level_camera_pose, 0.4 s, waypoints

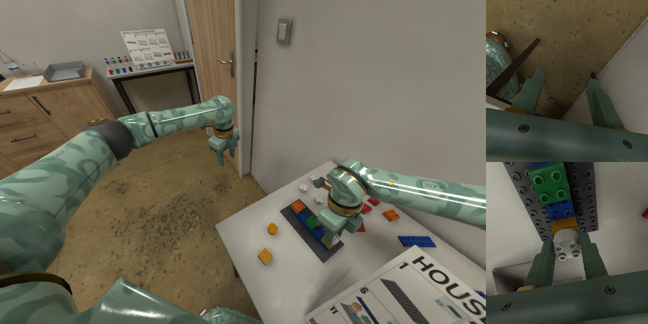R 256 476 174, 12 97 -21, 85 0 52, 30. L -64 449 461, 1 100 1, 63 -1 78, 52. Base. Camera 1302, 0 71 70, 100 0 0
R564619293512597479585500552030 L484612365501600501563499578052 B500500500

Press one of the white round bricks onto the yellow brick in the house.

R564620293512597479585501552000
